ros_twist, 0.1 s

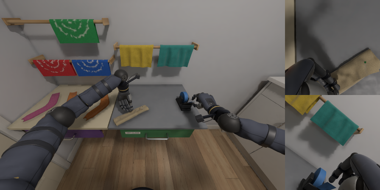R 561 -312 920, 65 4 -76, 76 4 65, 7, tips 15 31 124, 15 62 125, 6 44 75, -10 40 66, -21 39 59. L 557 71 865, -53 -38 -76, -63 -43 65, 0, tips 14 -43 123, 21 -52 126, 4 -51 124, -12 -51 122, -28 -53 109. Base. Head 0 39. Camera 136 0 1318, 78 0 -63, 0 -100 0

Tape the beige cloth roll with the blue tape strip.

right_twist: {linear: {x: 0.000, y: 0.000, z: 0.000}, angular: {x: 0.00, y: 0.00, z: 0.00}}
right_gripper: {position: 0.003}
right_thumb: {thumb_x: 0.000, thumb_y: 0.045, thumb_z: -0.004}
right_index: {index_x: 0.012, index_y: -0.047, index_z: -0.002}
right_middle: {middle_x: 0.000, middle_y: 0.000, middle_z: 0.000}
right_ring: {ring_x: 0.000, ring_y: 0.000, ring_z: 0.000}
right_little: {little_x: 0.000, little_y: 0.000, little_z: 0.000}
left_twist: {linear: {x: 0.000, y: 0.000, z: 0.000}, angular: {x: 0.00, y: 0.00, z: 0.00}}
left_gripper: {position: 0.000}
left_thumb: {thumb_x: 0.000, thumb_y: 0.000, thumb_z: 0.000}
left_index: {index_x: 0.000, index_y: 0.000, index_z: 0.000}
left_middle: {middle_x: 0.000, middle_y: 0.000, middle_z: 0.000}
left_ring: {ring_x: 0.000, ring_y: 0.000, ring_z: 0.000}
left_little: {little_x: 0.000, little_y: 0.000, little_z: 0.000}
cmd_vel: {linear: {x: 0.000, y: 0.000}, angular: {z: 0.00}}
head: {pan: 0.00, tilt: 0.00}
